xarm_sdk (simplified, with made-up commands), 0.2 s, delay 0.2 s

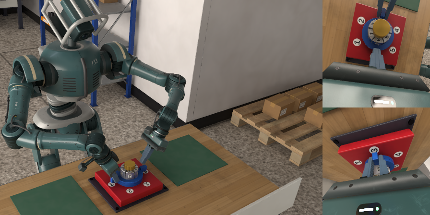R 534 -73 65, 1 41 -91, -100 0 -1, 16. L 535 61 100, 0 -50 -86, -100 0 0, 0. Base. Camera 1562 -746 1071, -67 57 -48, 60 79 10
right.set_servo_cartesian([534.1, -72.6, 65.4, -179.6, 24.4, -90.1])
right.set_gripper_position(123)
left.set_servo_cartesian([534.6, 60.8, 100.1, 179.9, -30.1, -89.9])
left.set_gripper_position(0)
base.move(0.0, 0.0, 0.0)

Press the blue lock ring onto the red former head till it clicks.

right.set_servo_cartesian([533.6, -73.6, 69.8, -179.6, 24.3, -89.8])
right.set_gripper_position(188)
left.set_servo_cartesian([533.6, 62.6, 103.4, 179.9, -30.2, -89.9])
left.set_gripper_position(1)
base.move(-0.2, 0.1, 0.0)
